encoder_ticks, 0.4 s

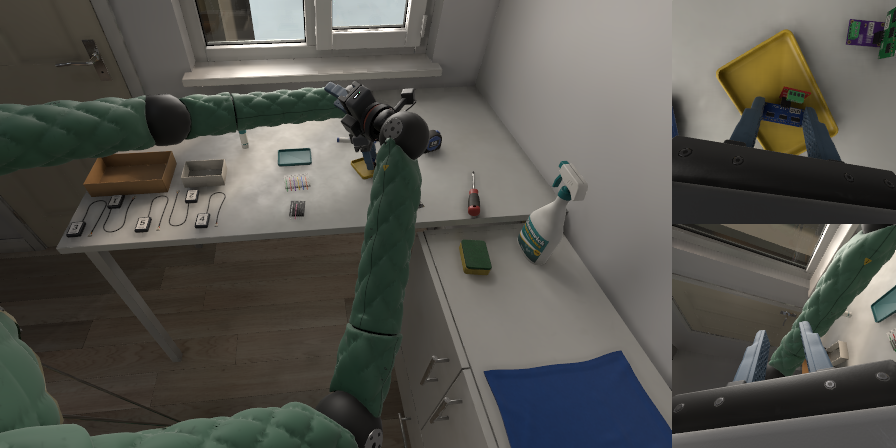R joints 39 16 -22 100 -89 60 -162, 844 22 357, 20 98 -6, 47 -15 -87, 36. L joints 68 12 -67 40 -107 71 -39, 1077 79 25, 14 -25 -96, -89 -46 -1, 44. Torso joints 782. Camera 310 -466 746, 50 45 -74, 68 -74 1
2490,2227,1794,3183,1038,2734,208,36,2826,2180,1280,2507,829,2853,1602,44,782

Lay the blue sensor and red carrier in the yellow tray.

2490,2227,1794,3183,1038,2734,208,36,2826,2182,1282,2511,830,2851,1602,57,782
